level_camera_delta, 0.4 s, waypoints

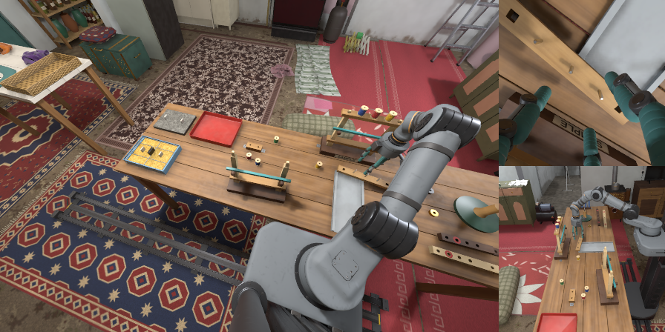R 598 747 453, -1 100 -1, -50 -1 -87, 74. Base. Camera 854, 0 86 52, 100 0 0

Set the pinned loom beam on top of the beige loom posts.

R527529487501490499500 B500500500
